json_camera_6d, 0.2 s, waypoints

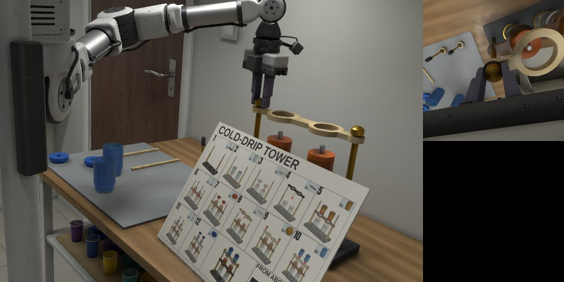R 121 -98 1159, -8 95 30, 59 29 -75, 26. Base. Camera 548, 8 -95 -30
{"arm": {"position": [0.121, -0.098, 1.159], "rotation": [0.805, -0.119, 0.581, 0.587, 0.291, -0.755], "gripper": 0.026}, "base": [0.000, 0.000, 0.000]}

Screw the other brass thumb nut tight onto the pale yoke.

{"arm": {"position": [0.120, -0.098, 1.157], "rotation": [0.984, 0.025, 0.174, 0.158, 0.312, -0.937], "gripper": 0.017}, "base": [0.000, 0.000, 0.000]}
